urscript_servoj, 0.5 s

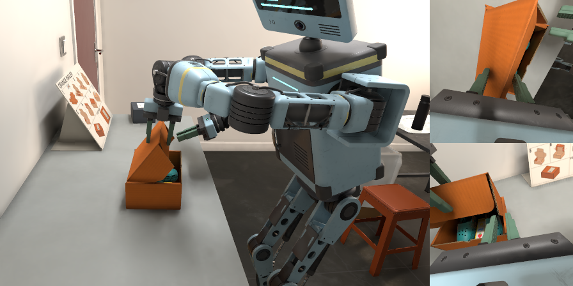R joints 105 22 -113 133 16 -112 120, 449 -102 146, 90 -15 -41, -16 -99 -1, 18. L joints 111 9 -87 76 86 -90 -31, 541 2 181, 11 -1 -99, -98 14 -11, 51. Torso joints 471. Base. Camera 689 964 594, -30 -87 -39, -95 29 8
servoj([1.8283, 0.3836, -1.9700, 2.3247, 0.2712, -1.9629, 2.0943]) # right
rq_move(212) # right
servoj([1.9307, 0.1604, -1.5238, 1.3329, 1.5077, -1.5789, -0.5443]) # left
rq_move(137) # left
set_torso([0.471])
set_base([0.000, 0.000, 0.0000])

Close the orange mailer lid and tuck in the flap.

servoj([2.0017, 0.8000, -2.2058, 2.4439, 0.0456, -1.6352, 1.8602]) # right
rq_move(185) # right
servoj([1.9075, 0.2721, -1.5941, 1.6480, 1.2467, -1.4269, -0.3520]) # left
rq_move(139) # left
